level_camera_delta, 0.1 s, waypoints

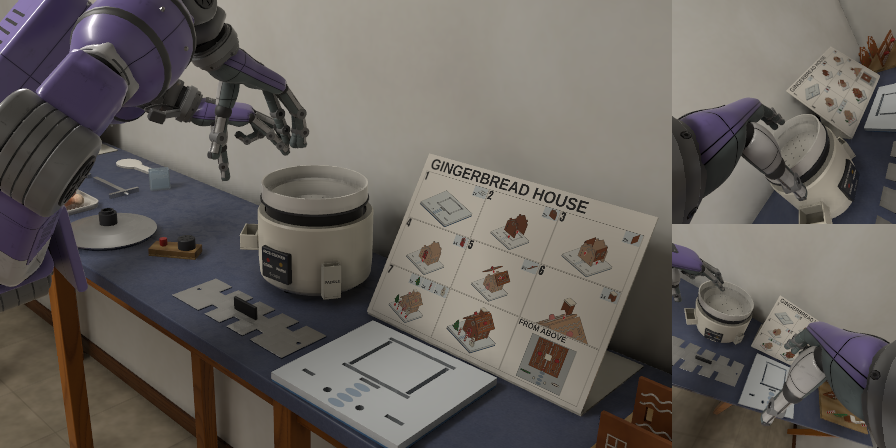R -108 306 1051, 0 100 0, 81 0 59, 96, tips 15 -12 123, 21 106 124, 4 106 125, -13 107 122. L -140 431 1368, 40 91 7, -91 41 -10, 96, tips 15 11 123, 24 -105 124, 6 -105 125, -10 -40 71. Base. Camera 678, 0 37 93, 100 -1 0

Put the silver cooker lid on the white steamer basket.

R500500500 L496502504500500500498t500496501i500510501m500505500r500500495 B500500500
